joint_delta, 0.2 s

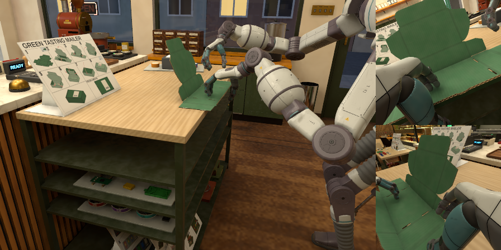R joints 72 47 -36 89 94 -73 2, 757 -223 955, -33 45 -83, 83 55 -3, 62, tips 22 17 153, 30 99 154, 5 99 155. L joints 46 26 -31 124 13 -78 45, 677 59 876, 20 -23 -95, -98 2 -21, 78, tips 21 -9 153, 30 -107 154, 6 -108 154. Torso joints 445. Base. Camera 469 1294 1240, 26 -88 -39, -96 -29 1

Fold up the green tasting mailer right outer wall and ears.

R490490498462490551546501t500500500 L497500499491502506499500t500500500i500500500m500501501 B500500500
